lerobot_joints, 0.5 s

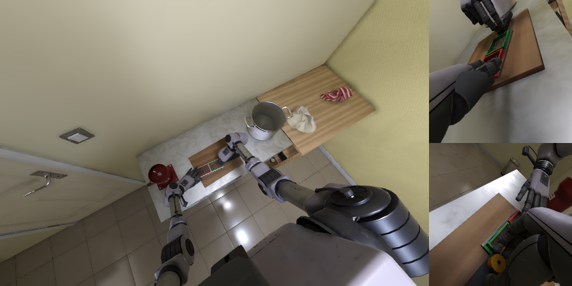R joints 11 6 60 43 -80 -109, 379 -221 50, 2 0 -100, -11 99 0, 31, tips 15 24 124, 23 70 126, 5 69 125, -11 40 66, -27 37 59. L joints 9 -9 47 48 -47 -99, 374 44 -8, 7 -14 -99, -37 92 -15, 29, tips 55 -104 74, 30 -143 97, 5 -153 102, -20 -144 97, -44 -120 88. Torso joints 778. Base. Head -32 69. Camera 208 -30 1006, 31 -19 -93, -53 -85 0
{"right_j1.pos": 10.8, "right_j2.pos": 5.6, "right_j3.pos": 60.1, "right_j4.pos": 43.1, "right_j5.pos": -79.6, "right_j6.pos": -109.4, "right_grip.pos": 32, "right_thumb_x.pos": 15.4, "right_thumb_y.pos": 23.8, "right_thumb_z.pos": 124.0, "right_index_x.pos": 22.5, "right_index_y.pos": 70.0, "right_index_z.pos": 125.8, "right_middle_x.pos": 5.0, "right_middle_y.pos": 69.3, "right_middle_z.pos": 125.0, "right_ring_x.pos": -11.3, "right_ring_y.pos": 40.2, "right_ring_z.pos": 65.7, "right_little_x.pos": -27.0, "right_little_y.pos": 37.3, "right_little_z.pos": 59.4, "left_j1.pos": 8.5, "left_j2.pos": -8.7, "left_j3.pos": 47.4, "left_j4.pos": 47.9, "left_j5.pos": -46.8, "left_j6.pos": -99.2, "left_grip.pos": 30, "left_thumb_x.pos": 55.1, "left_thumb_y.pos": -103.9, "left_thumb_z.pos": 74.4, "left_index_x.pos": 30.3, "left_index_y.pos": -142.8, "left_index_z.pos": 96.8, "left_middle_x.pos": 5.0, "left_middle_y.pos": -153.1, "left_middle_z.pos": 102.2, "left_ring_x.pos": -20.1, "left_ring_y.pos": -144.5, "left_ring_z.pos": 97.4, "left_little_x.pos": -43.8, "left_little_y.pos": -119.9, "left_little_z.pos": 88.3, "t1.pos": 778.4, "forward.pos": 0.0, "left.pos": 0.0, "turn_left.pos": 0.0, "pan.pos": -31.9, "tilt.pos": 68.8}

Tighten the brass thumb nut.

{"right_j1.pos": 26.8, "right_j2.pos": 0.4, "right_j3.pos": 33.5, "right_j4.pos": 25.5, "right_j5.pos": -88.8, "right_j6.pos": -142.7, "right_grip.pos": 28, "right_thumb_x.pos": 15.4, "right_thumb_y.pos": 26.8, "right_thumb_z.pos": 123.5, "right_index_x.pos": 22.4, "right_index_y.pos": 67.2, "right_index_z.pos": 124.9, "right_middle_x.pos": 5.0, "right_middle_y.pos": 67.8, "right_middle_z.pos": 124.5, "right_ring_x.pos": -11.4, "right_ring_y.pos": 40.3, "right_ring_z.pos": 65.4, "right_little_x.pos": -27.0, "right_little_y.pos": 38.3, "right_little_z.pos": 59.5, "left_j1.pos": 9.0, "left_j2.pos": -9.3, "left_j3.pos": 46.0, "left_j4.pos": 43.6, "left_j5.pos": -45.6, "left_j6.pos": -96.2, "left_grip.pos": 15, "left_thumb_x.pos": 55.2, "left_thumb_y.pos": -103.9, "left_thumb_z.pos": 74.4, "left_index_x.pos": 30.3, "left_index_y.pos": -143.6, "left_index_z.pos": 96.0, "left_middle_x.pos": 5.0, "left_middle_y.pos": -129.6, "left_middle_z.pos": 121.2, "left_ring_x.pos": -20.5, "left_ring_y.pos": -144.4, "left_ring_z.pos": 97.4, "left_little_x.pos": -44.3, "left_little_y.pos": -121.9, "left_little_z.pos": 85.4, "t1.pos": 777.9, "forward.pos": 0.1, "left.pos": 0.1, "turn_left.pos": 0.0, "pan.pos": -31.9, "tilt.pos": 68.8}
